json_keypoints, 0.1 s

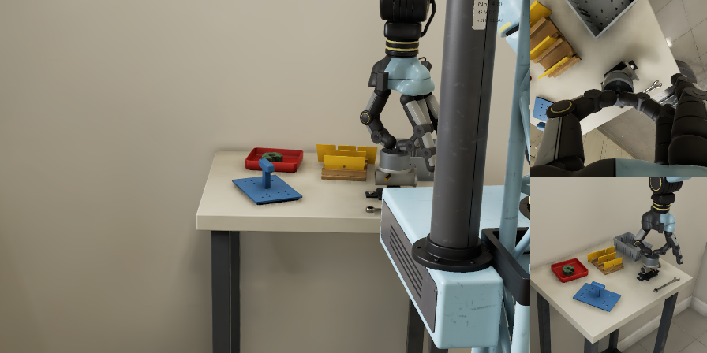R 630 107 958, 0 0 -100, -73 -69 0, 2, tips 0 -15 159, 30 95 177, 0 11 161, -30 98 175. Camera -935 483 1426, 95 -8 -31, -8 -100 1
{"arm": {"points": [629.1, 106.6, 1078.0, 637.8, 114.6, 958.0, 621.5, 99.2, 957.9], "thumb": [0.0, -14.8, 159.1], "index": [30.3, 94.8, 176.5], "middle": [0.0, 11.0, 160.8], "ring": [-30.3, 97.6, 175.4]}}

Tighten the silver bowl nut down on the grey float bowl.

{"arm": {"points": [630.0, 107.2, 1076.7, 637.9, 112.6, 956.7, 621.1, 101.8, 956.8], "thumb": [0.0, -1.7, 150.6], "index": [30.3, 94.7, 176.6], "middle": [0.0, -9.1, 147.5], "ring": [-30.3, 97.2, 175.6]}}
